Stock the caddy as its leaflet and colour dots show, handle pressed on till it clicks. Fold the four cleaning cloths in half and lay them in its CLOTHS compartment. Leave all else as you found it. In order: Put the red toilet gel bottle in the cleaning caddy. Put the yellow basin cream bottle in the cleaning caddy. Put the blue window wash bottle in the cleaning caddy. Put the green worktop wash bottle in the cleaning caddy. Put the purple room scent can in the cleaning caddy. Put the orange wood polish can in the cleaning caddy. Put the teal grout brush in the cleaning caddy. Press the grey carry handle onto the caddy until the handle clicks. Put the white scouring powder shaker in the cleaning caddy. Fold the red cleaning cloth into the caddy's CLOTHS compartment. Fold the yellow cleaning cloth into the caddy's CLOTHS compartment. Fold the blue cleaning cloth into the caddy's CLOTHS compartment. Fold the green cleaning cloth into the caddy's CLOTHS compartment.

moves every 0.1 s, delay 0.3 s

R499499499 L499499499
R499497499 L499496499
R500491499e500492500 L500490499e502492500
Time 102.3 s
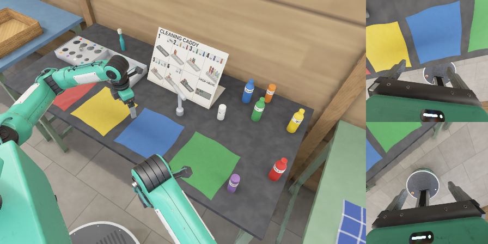C552 R480690316501600500555500417110e526673246 L439704428500600500556500417110e358689450

R500482499e500484499 L500482499e502484500
R499476498e500479500 L499476498e502479500
R498474498e500478501 L499474498e503479500
R499477499e500479501 L500476499e502479500
R500479500e500480500 L500478500e501479500
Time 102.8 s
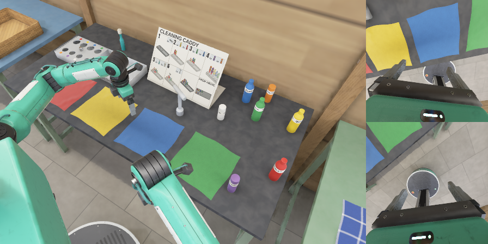C552 R480685316501600500555500416110e526669246 L439698428500600500556500417110e358685450

R500479499e500480500 L499478499e501479500
R499480499e500481499 L499481499e501481500
R499487498e500486498 L499487499e499485499
hold
hold
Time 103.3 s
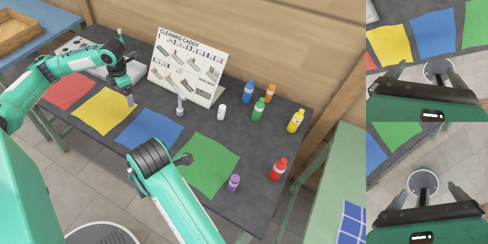C552 R480672316501600500555500417110e526657246 L439686428500600500556500417110e359673450

hold
L500498499
hold
B501499501
R499499499 B506496504
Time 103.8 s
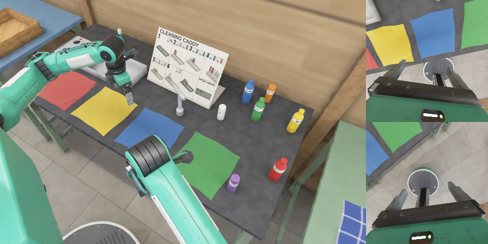C552 R480670316501600500555500417110e526653246 L439684428500600500556500417110e358669450

B513491509
B521485515
B529480520
B536476524
B541472528
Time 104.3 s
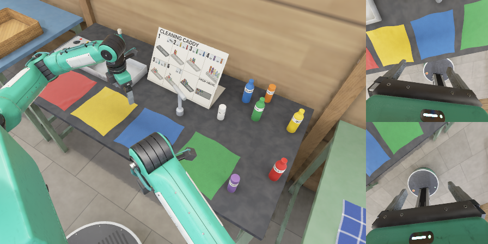C552 R484670318501600500557500418110e530653248 L441684429501600500557500418110e359669449

B546468532
B551466535
B554464537
B555463538
B556462538
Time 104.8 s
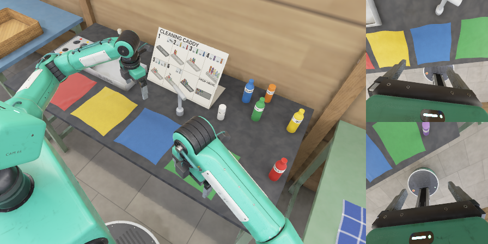C552 R507670330501600500565500424110e558653263 L453684435500600500566500425110e369669447

B556462538
B555464537
B552466535
B548468533
B543471530
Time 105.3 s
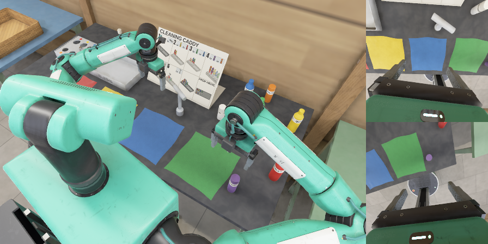C552 R538670350500600500575500434110e597653291 L469684446500600500576500435110e383669446

B537474526
B530478521
B523484516
B516489511
B508494506
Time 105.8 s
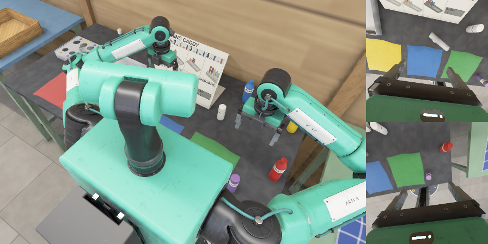C552 R559670369500600500582500443110e626653319 L479684456500600500583500444110e394669446

hold
hold
hold
hold
hold
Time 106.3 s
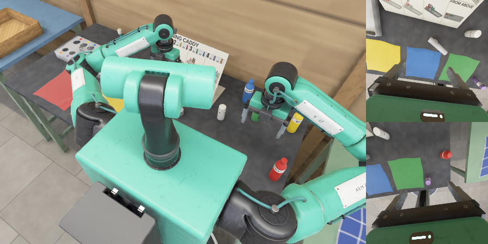C552 R563670373500600500584500446110e634653327 L481684459500600500584500446110e398669447

hold
hold
R500499499500500500460 L500499498500500500460
R503501501500500500460e502498497 L505500495500501500460e502497502
R507504504501500500460e503495493 L511501490500503500460e503491504
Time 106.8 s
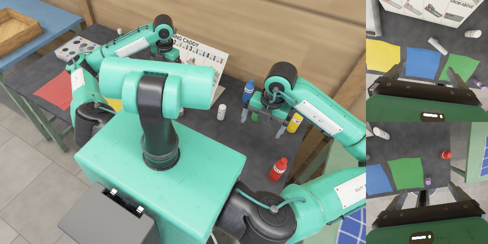C552 R563670374500600500584500446110e633653327 L481684459500600500584500446110e398669447

R513506509502500499500e505492489 L519502483501505499473e510486507
R517508513e506489486 L527503477501506499500e516485510
R521510516502501499460e506486484 L533504473501508499500e521483512
R523511518503501499469e506483484 L536504470501509499500e526478513
R524512518503501498500e506482486 L537505469501509499500e530482513
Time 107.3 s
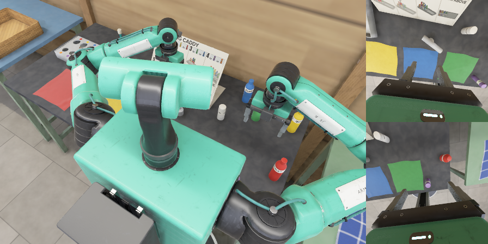C552 R567672377501600501584499446097e635651324 L487685454501600501581500442056e400665448

R523512518e503489490 L537505469501509498500e535487511
R523511519502500499500e503499495 L537505469501509498500e537489510
R523511519503500499500 L537505470501509498500
R523512518503501498500 L537505470501509498500
R522512518503501498500 L537505469500509499500
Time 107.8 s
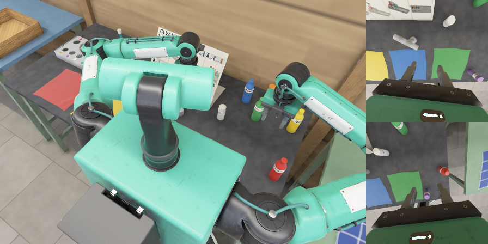C552 R580679387503600504583499445056e637643317 L507688437503600503570500429056e415655455

R522511519 L536505469500510499500
R522511519502500499500 L536505469501510498500
R522511519503500498500 L536506470501509498500
R522511519503501498500 L536506470501509498500e544503494
R522512519503501498500 L537506471501508498500e544500492
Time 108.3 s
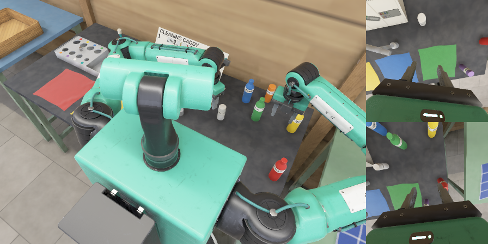C552 R594686398506600508583500444056e638646316 L527692421505600503557500418056e439656457

R522512519 L537507471501508498500
R522511519502500499500 L538508473501508498500
R522510519503500498500 L538509474500507498500
R522511519503501498500 L538509474500507498500
R522511519502501498500 L538509474501507498500
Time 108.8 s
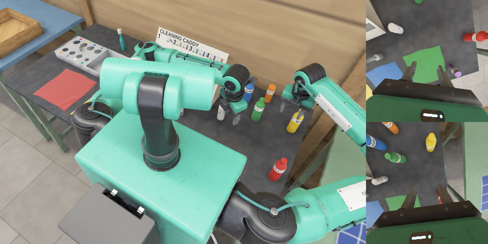C552 R607693408508599512582500443056e637649317 L548696404508600504542500409056e464657452

R521511520502500498500 L538509474501507497500
R521511520503500498500 L538508474500507497500
R521511519503501498500 L538508475501506497500
R522511519503501498500 L538509475501506498500e535500475
R521511519 L538509475501507498500e532498475
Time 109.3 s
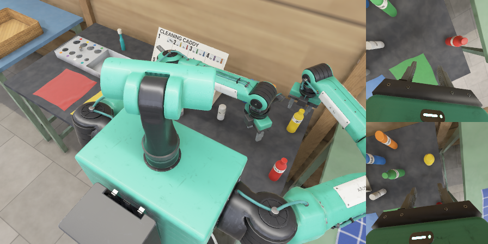C552 R620700419511598515582500443056e636652321 L570701390512599503530500405056e486660442

R521510519502500498500 L538508475500507497500
R520509518503500498500 L535508477500506497500
R517508516 L530507480501506498500
R512505511502501499500 L521504486501504498500
R506503507 L513502491500502498500
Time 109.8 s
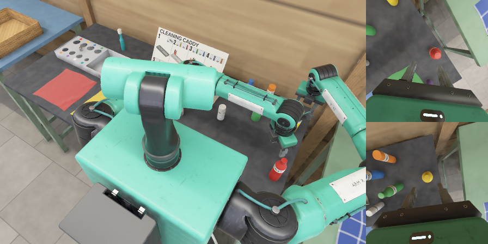C552 R633707430514597519581500442056e634655326 L591707376515599502518500402056e505660428

R502500503 L505500496
hold
hold
hold
hold
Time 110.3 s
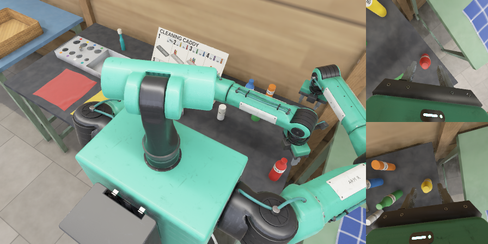C552 R638709434515597521581500441056e632656330 L600709370517598502513500401056e513661418

hold
hold
R497498499 L497498499
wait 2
L499499500
hold
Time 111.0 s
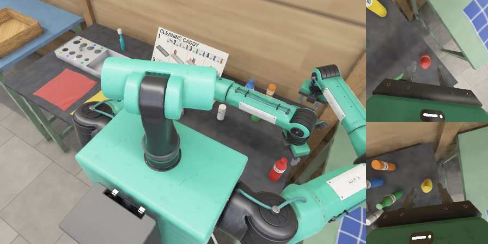C552 R638709434515597521581500441056e632656330 L600709370517598502513500401056e513661419

R498500500 L498501500500501501500
R498502500499500500500 L498503500
R497506499498500501500 L498507500500500502500
R497511499497500501500 L497511500499500504500
R496515500497500502500 L497515500499500506500
R496517500497500502500 L497518500499500507500
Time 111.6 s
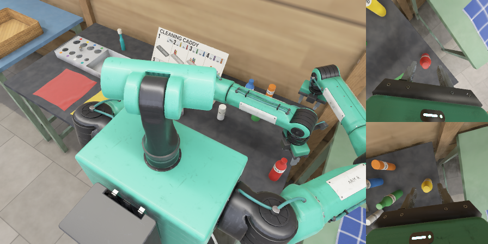C552 R638710434515597520581500441056e632656330 L600710370516599502512500401056e513662418

R496516499496500502500 L497518500499500507500
R496515499496500502500 L497516500499500506500
R496512500497500502500 L497513501500500504500
R497508499 L497509501500500503500
R498503499 L498504500
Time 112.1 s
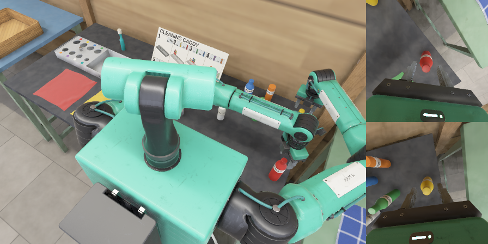C552 R637718434511598514581500441056e630659333 L599719370505600500512500401056e515666414

R498500499500500500500
hold
L499499499500500500500
R499499500
hold
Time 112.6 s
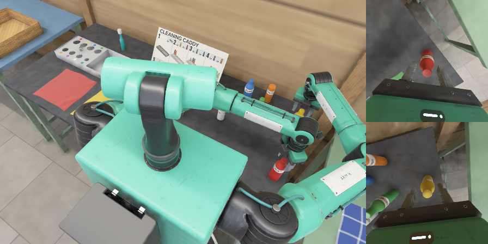C552 R636723434509599511581500441056e629661335 L599723370500600500512500401056e516668412

R499498500500500500460 L498498500500500500460
R498498500500500500460 L498498500500500500460
R498498499500500500460 L498499500500500500460
R499499499500500500474 L499499500500500500475
hold
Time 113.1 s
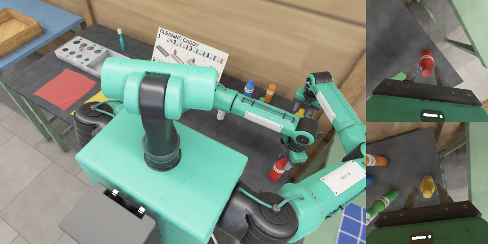C552 R636723434509599511581500441037e629661335 L599723370500600500512500401032e516668412

hold
hold
hold
R499494499 L498493499e501494501
R499489499 L498486499
R498479500 L498474500
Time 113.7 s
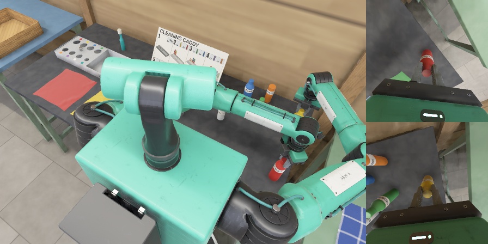C552 R636723434508599512581500441023e629661335 L599723371499600500512500401025e516668412

R497472500 L497464500
R497466499 L492458503500499500500
R498464498 L486459507500497500500
R495465494 L475471514500495500500e483489523
R491468489 L464485519500493500500e475495530
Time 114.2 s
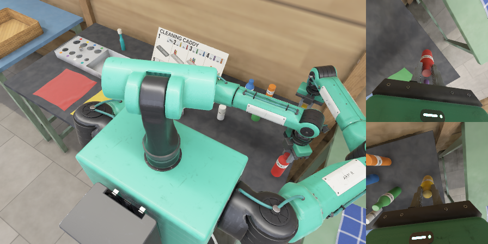C552 R636714434508599511581500441023e629658335 L598711371500600500512500401025e516662414

R487477481 L458493522500492500500
R483486474 L457496522500492500500
R481494470 L457498521500492501500
R481498469 L457499521500492501500
R480500469 L457499522499492501500
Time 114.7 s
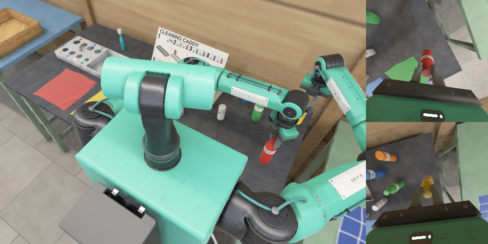C552 R632698428509599512581500441023e632651330 L582700380501600500523500403025e506657427

R479499470 L457499523499491500500
R477499472499499501500 L457499523500491500500e459503522
R475499473499498501500 L457499522500492501500e459499520
R472499476500496500500 L458498522500492501500
R470499480500494500500 L458498522500492501500
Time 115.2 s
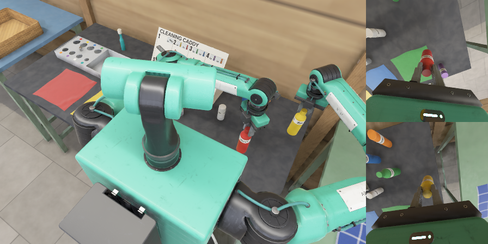C552 R621697412509599512581500441023e637651317 L559700393501600500539500408025e485661442

R468499483499493500500 L457499522500492500500
R466499485499492500500e500499501 L457499523500491500500
R465499486500492500500e500497502 L457499523500491501500
R466499486500492501500e499500504 L458498522500492501500
R467499486500492501500 L458498522500492500500
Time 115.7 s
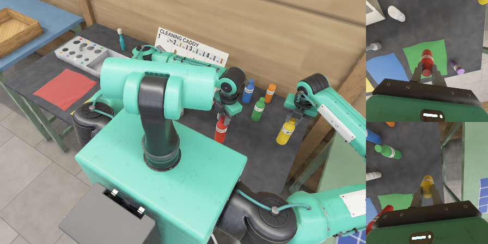C552 R606698401508599512587499450023e639652310 L537699406501600500552500415025e461661452

R466498486500492500500 L458498522500492500500
R466498486499492500500 L458498522500492500500
R466499486499492500500 L458498522500492500500
R466499486500493500500 L458498522500492501500
R467499485500493500500 L459498521500492501500
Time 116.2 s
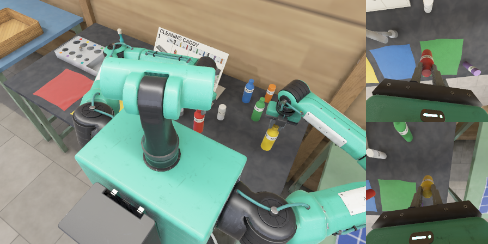C552 R587698394506599513593500464023e638652312 L514699419500600500565500424025e434661456

R470499486500493501500 L462498519500492500500
R474499488500493501500 L466498517500493500500
R481499491500495500500 L476498513500495500500e472493490
R488499494500497500500 L485498508
R494499497 L493498503500499501500
